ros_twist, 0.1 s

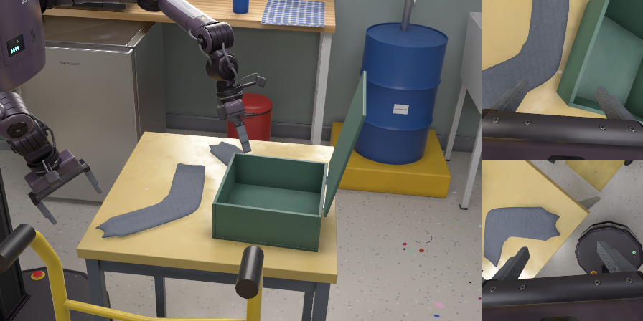R 348 -222 93, 26 27 -93, -64 -67 -38, 110. L 669 123 119, 34 -15 -93, 29 -92 25, 110. Base. Camera 947 -1239 862, -18 85 -50, 98 22 3

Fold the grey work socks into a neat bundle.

right_twist: {linear: {x: 0.003, y: 0.003, z: 0.001}, angular: {x: 0.00, y: 0.00, z: 0.00}}
right_gripper: {position: 0.071}
left_twist: {linear: {x: -0.007, y: 0.008, z: -0.008}, angular: {x: 0.00, y: 0.00, z: 0.00}}
left_gripper: {position: 0.071}
cmd_vel: {linear: {x: 0.000, y: 0.000}, angular: {z: 0.00}}
